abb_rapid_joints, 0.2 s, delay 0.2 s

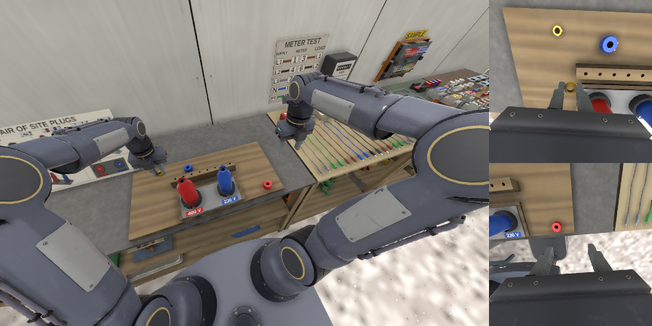R joints -6 1 -9 101 -21 78 1, 370 -312 249, 0 0 -100, 0 -100 0, 63. L joints -18 34 -11 87 -16 63 13, 512 167 141, 0 0 -100, -5 -100 0, 21. Torso joints 530. Base. Camera 43 -26 677, 58 -21 -78, -34 -94 0
T_ROB_R: MoveAbsJ [-5.6,0.5,-8.8,101.3,-20.5,77.8,0.9], vmax, fine, tool0;
T_ROB_R: g_MoveTo 62.5;
T_ROB_L: MoveAbsJ [-17.6,34.0,-10.7,86.8,-15.7,63.3,13.1], vmax, fine, tool0;
T_ROB_L: g_MoveTo 20.5;
Set_torso [530.1];
Set_base [0.0,0.0,0.0];

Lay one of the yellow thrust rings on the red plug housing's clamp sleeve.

T_ROB_L: MoveAbsJ [-27.1,25.5,-9.2,92.1,-16.0,70.0,22.2], vmax, fine, tool0;
T_ROB_L: g_MoveTo 0.4;
Set_base [-0.1,-0.1,0.0];
